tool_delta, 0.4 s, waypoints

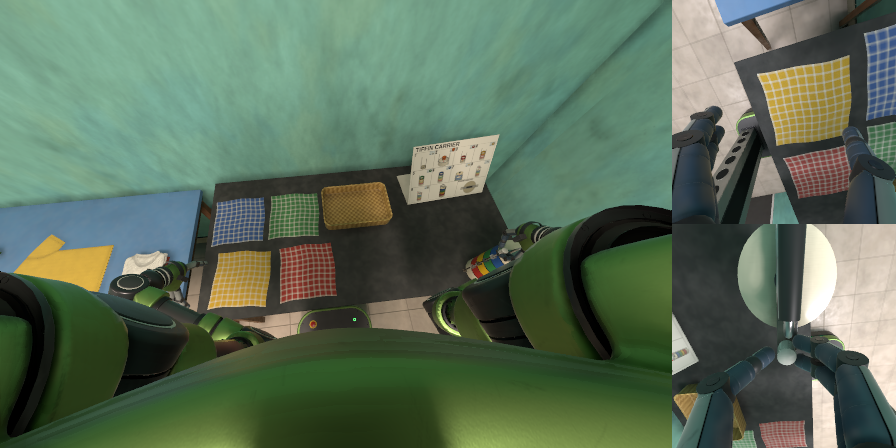R 583 736 255, 0 100 0, 10 0 -100, 19, tips 0 -19 145, 12 18 147, -12 18 146. L -497 798 153, 0 100 0, 24 0 97, 126, tips 0 75 145, 12 -74 147, -12 -74 147. Base. Camera 1027, 0 90 43, 100 0 0

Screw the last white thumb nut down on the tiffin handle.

R500500500500500500490t500506500i500495500m500497500 L500500500 B500500500
